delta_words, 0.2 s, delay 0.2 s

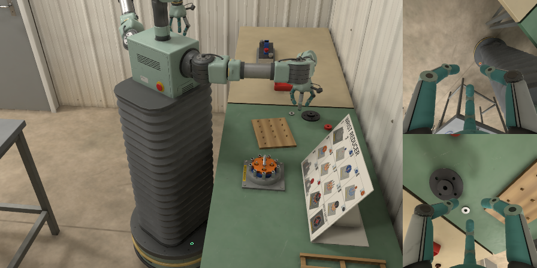R 447 1017 1623, -1 100 0, -98 -1 -21, 49, tips 0 -32 146, 28 16 146, -28 17 146. L -144 769 1981, 0 100 0, 87 0 -50, 45, tips 0 31 147, 27 -15 147, -27 -15 147. Base. Camera 1965, -2 59 81, 100 4 0

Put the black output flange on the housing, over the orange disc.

R right 63 down 28 away 22 cw 9 open 1t500500500i500500500m500500500 L right 0 close 1t500500500i500500500m500501500
